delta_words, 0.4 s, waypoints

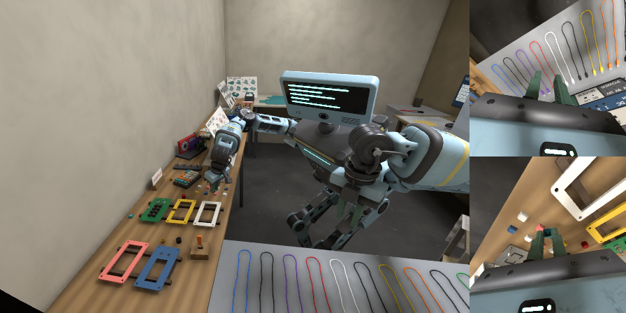R -102 593 813, -20 96 18, -65 0 -76, 17. L 287 394 414, 1 100 0, 67 -1 -74, 26. Base. Camera 645, 0 46 89, 100 1 0

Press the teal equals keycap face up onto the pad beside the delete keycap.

R right 8 down 6 near 14 tipaway 8 ccw 30 tipleft 17 close 17 L right 0
